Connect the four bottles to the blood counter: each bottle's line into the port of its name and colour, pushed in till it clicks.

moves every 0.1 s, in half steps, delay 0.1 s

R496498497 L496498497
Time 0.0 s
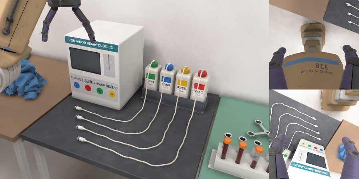C531 R449569436500600500400500504126t500426646i500574647e460503381 L362554438499600500600500496126t500575646i500426647e310506411

hold
hold
R498496498
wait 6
B503498499
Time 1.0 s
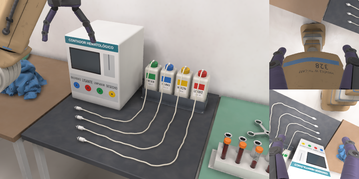C531 R449569436500600500400500504126t500426646i500574647e460503381 L362554438500600500600500496126t500575646i500426647e310506411

B510493495
B516489492
B515490493
hold
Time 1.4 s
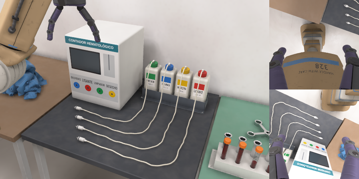C531 R453569439500600500400500505126t500426646i500574647e462503384 L367554443500600500600500495126t500575646i500426647e313507415

hold
hold
hold
hold
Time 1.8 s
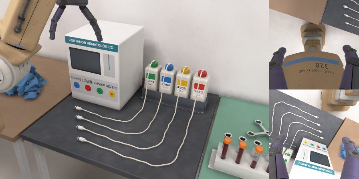C531 R453568438500600500400500506126t500426646i500574647e464503384 L367554443500600500600500495126t500575646i500426647e314506416

hold
hold
hold
hold
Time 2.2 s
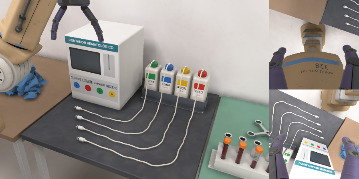C531 R454569440500600500400500506126t500426646i500574647e464503385 L368554444499600500600501495126t500575646i500426647e315506417

hold
hold
R500498498
R507498495502502500500
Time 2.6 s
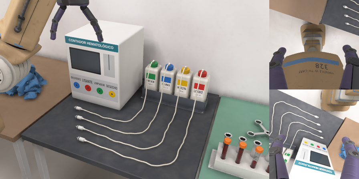C531 R454569439500600500400500506126t500426646i500574647e464503385 L368554444500600500600500495126t500575646i500426647e315506417

R520498492506504501500
R535498489507508504500
R548502483511510506500e528516463
R559510479513512507500e536524452
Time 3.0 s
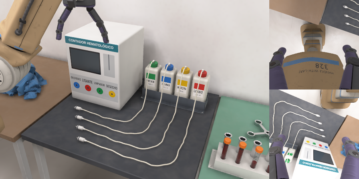C531 R460569438497600504401497510126t500426646i500574647e467505382 L367554444500600500600500495126t500575646i500426647e315506417

R566520475514512509500e546536446
R569530471514512511500e552548445
R563544472514512513500e554560446
R555562472515508515500e557574448
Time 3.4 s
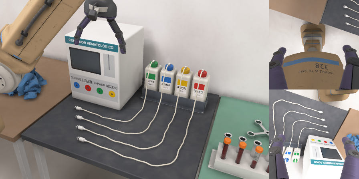C531 R474575433490598515402487517126t500426646i500574647e476512370 L368554444500600500600500495126t500575646i500426647e315506417

R541578480515504517500e558588455
R523590488512498519500
R500600502511492518500
R476606518511484518500e547608508
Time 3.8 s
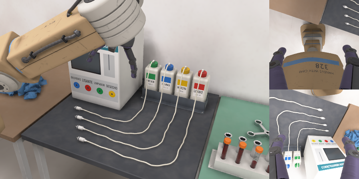C531 R482593431476594525406471516126t500426646i500574647e489530360 L368554444500600500600500495126t500575646i500426647e315506417

R453602529509476514500e541608529
R430596541510468512500e535604548
R415584548511462508500e526590564
R406568550512458502500e515570577
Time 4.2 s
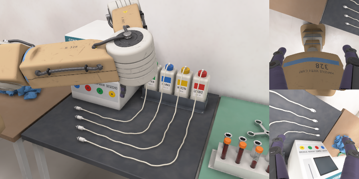C531 R468616440459588524409460492126t500426646i500574647e499557369 L368554444500600500600500495126t500575646i500426647e314506417

R403554548513454497500e505556587
R403542544512454490500e498536591 Le504502503
R410532539513454484500e490518592
R421522537517452479500e484502591
